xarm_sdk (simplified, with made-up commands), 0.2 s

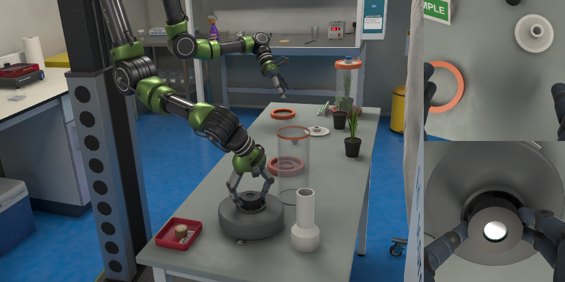R 528 -382 82, 0 0 -100, -86 -51 0, 48, tips 0 -33 145, 12 32 146, -12 33 146. L 508 396 145, 47 3 -88, 10 -99 2, 126, tips 0 75 145, 12 -74 147, -12 -74 147. Camera 777 -1414 695, -29 88 -38, 95 29 -7
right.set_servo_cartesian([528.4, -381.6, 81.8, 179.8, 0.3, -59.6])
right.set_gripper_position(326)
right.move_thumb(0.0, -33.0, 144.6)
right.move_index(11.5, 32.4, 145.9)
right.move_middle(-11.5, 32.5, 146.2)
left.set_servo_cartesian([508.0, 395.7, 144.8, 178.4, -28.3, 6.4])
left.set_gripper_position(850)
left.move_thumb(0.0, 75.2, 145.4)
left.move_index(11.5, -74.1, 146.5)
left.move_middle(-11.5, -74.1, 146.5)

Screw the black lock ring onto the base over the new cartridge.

right.set_servo_cartesian([528.2, -382.4, 83.2, 179.8, -0.4, -65.2])
right.set_gripper_position(226)
right.move_thumb(0.0, 0.6, 131.8)
right.move_index(11.5, 6.6, 138.3)
right.move_middle(-11.5, 5.7, 138.3)
left.set_servo_cartesian([508.0, 395.6, 144.8, 178.4, -28.4, 6.4])
